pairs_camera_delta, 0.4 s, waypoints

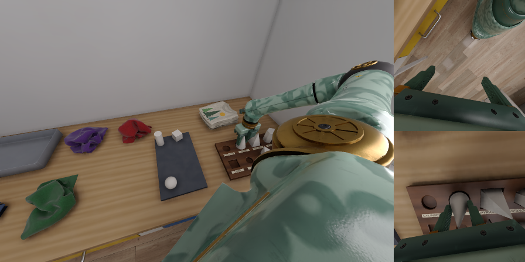R 236 54 708, -1 70 72, 92 -27 28, 37. L -424 435 142, 0 70 71, 73 48 -48, 110. Base. Head -49 46. Camera 599, 0 -70 -72

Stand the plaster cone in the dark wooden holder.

R: position x=+0 y=+1 z=+0 grip=+17 | L: position x=+0 y=+0 z=+0 | base forward=+0 left=+0 turn_left=+0.0
